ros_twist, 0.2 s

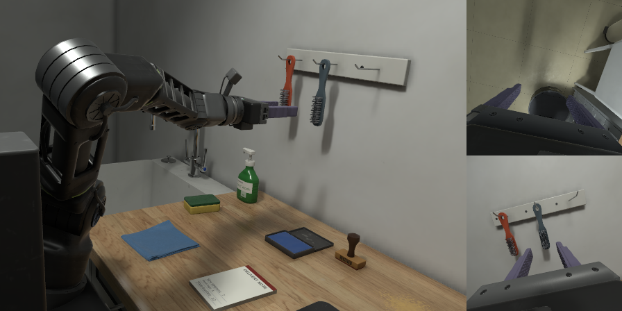R 50 -706 338, 0 -100 -2, -100 0 0, 58. L 549 198 158, 0 0 -100, 0 -100 0, 110. Camera -697 0 492, 77 -58 -27, -58 -81 8

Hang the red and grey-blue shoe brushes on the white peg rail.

finished: true
